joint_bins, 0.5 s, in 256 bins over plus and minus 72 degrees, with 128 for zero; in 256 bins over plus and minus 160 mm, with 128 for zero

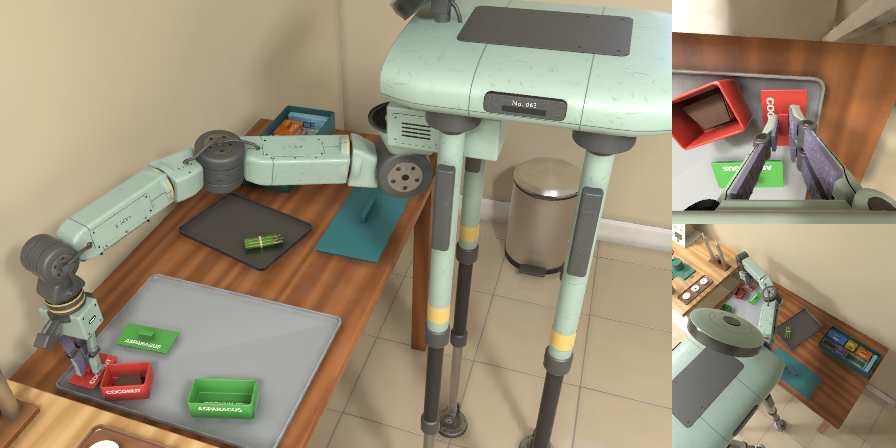R joints -24 99 -101 52 -76 87 -18, 664 516 32, 0 0 -100, 100 5 0, 12. Torso joints 565. Base. Camera -110 1132 961, 32 -74 -60, -93 -36 -5

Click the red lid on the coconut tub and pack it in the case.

128 131 129 127 129 131 129 0 128 128 128 128
